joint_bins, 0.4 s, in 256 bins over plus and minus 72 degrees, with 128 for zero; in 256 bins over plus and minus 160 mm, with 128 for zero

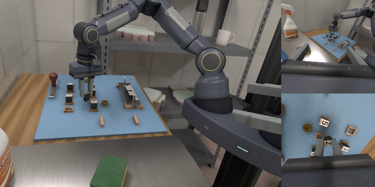R joints 53 39 43 84 -49 67 93, 477 -436 59, 0 0 -100, 100 -1 0, 23. L joints 15 14 2 118 68 69 56, 419 97 262, 22 -96 -18, -96 -25 15, 110. Torso joints 514. Base. Camera 813 219 416, -62 -66 -42, -76 64 12

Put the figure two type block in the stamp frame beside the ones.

134 119 131 134 133 129 129 42 128 128 128 128 128 128 128 255 128 128 128 128
